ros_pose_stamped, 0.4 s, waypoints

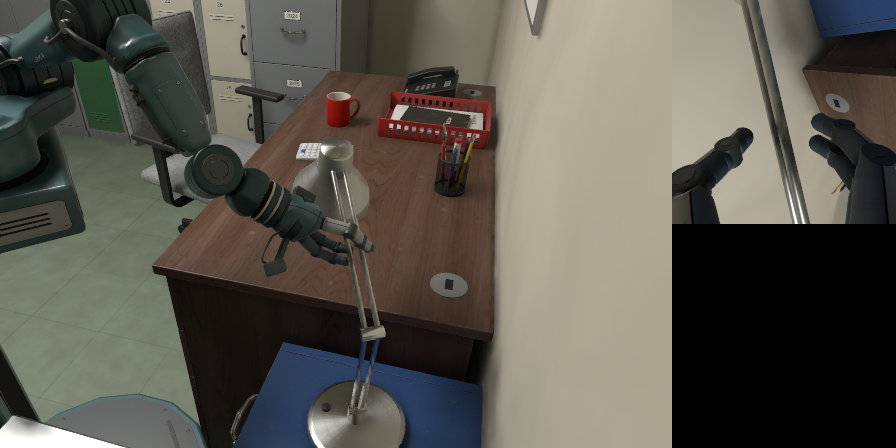R 483 -304 338, 73 -36 -58, -17 72 -67, 43, tips 0 -31 122, 10 27 123, -10 26 123. Camera 168 -785 777, 42 71 -56, 87 -50 2
pose: {position: {x: 0.4826, y: -0.3036, z: 0.3383}, orientation: {x: -0.218, y: 0.860, z: -0.300, w: 0.349}}
gripper: {position: 0.0433}
thumb: {thumb_x: 0.0000, thumb_y: -0.0310, thumb_z: 0.1216}
index: {index_x: 0.0097, index_y: 0.0273, index_z: 0.1234}
middle: {middle_x: -0.0097, middle_y: 0.0260, middle_z: 0.1234}

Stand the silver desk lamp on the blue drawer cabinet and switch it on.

pose: {position: {x: 0.4789, y: -0.3017, z: 0.3404}, orientation: {x: -0.218, y: 0.861, z: -0.299, w: 0.349}}
gripper: {position: 0.0446}
thumb: {thumb_x: 0.0000, thumb_y: -0.0308, thumb_z: 0.1225}
index: {index_x: 0.0097, index_y: 0.0287, index_z: 0.1233}
middle: {middle_x: -0.0097, middle_y: 0.0288, middle_z: 0.1233}
